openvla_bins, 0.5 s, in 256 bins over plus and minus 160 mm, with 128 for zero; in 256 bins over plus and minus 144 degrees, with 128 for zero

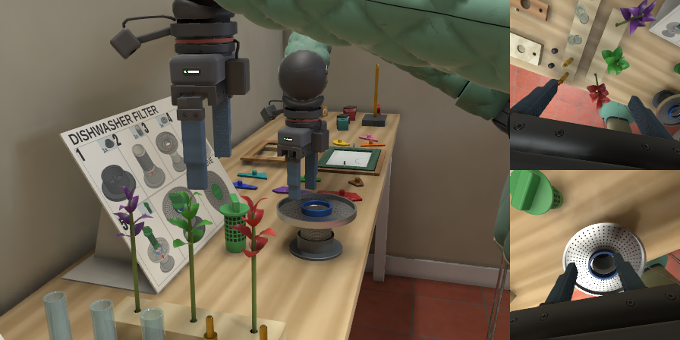R 89 34 935, 3 95 30, 53 -27 81, 57. L -50 -10 569, 3 95 30, 15 -30 94, 110. Camera 440, -2 -95 -30

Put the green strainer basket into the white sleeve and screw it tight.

50 117 127 128 154 136 94 128 128 128 128 128 128 255
